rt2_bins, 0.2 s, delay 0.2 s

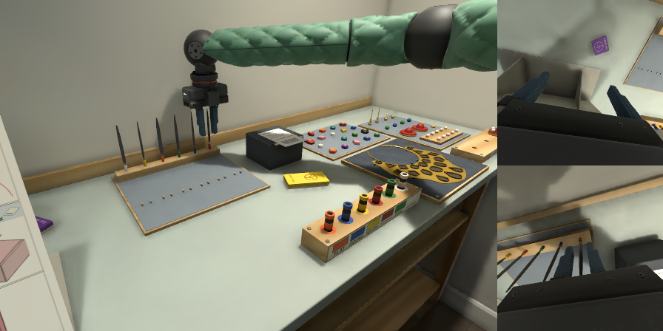R 975 -166 85, 0 0 -100, -1 -100 0, 26. L 818 333 237, 0 0 -100, 0 -100 0, 110. Base. Camera 297 182 349, 73 -52 -45, -58 -81 -1

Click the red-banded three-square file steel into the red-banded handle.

0 128 128 128 129 126 130 255 128 128 128 128 128 128 0 128 128 128
